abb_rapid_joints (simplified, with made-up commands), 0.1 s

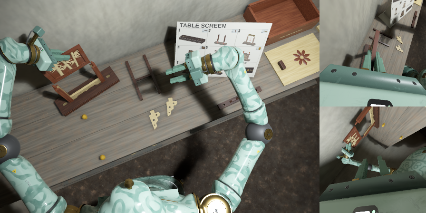R joints 93 45 -56 78 -74 96 45, 546 -155 388, -4 91 -40, -58 -35 -74, 30. L joints 129 31 -114 47 -65 91 -76, 669 230 382, 30 -54 -79, -88 -48 0, 10. Torso joints 289. Base. Camera 213 -83 1212, 26 -2 -96, -10 -99 0
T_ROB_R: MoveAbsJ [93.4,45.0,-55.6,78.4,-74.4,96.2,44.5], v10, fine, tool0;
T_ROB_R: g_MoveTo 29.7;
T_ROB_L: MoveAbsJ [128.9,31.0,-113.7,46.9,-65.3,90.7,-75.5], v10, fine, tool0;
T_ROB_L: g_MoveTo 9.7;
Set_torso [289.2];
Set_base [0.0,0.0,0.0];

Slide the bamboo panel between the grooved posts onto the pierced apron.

T_ROB_L: MoveAbsJ [129.0,31.8,-113.6,48.5,-65.3,89.7,-74.4], v80, fine, tool0;
T_ROB_L: g_MoveTo 0.0;
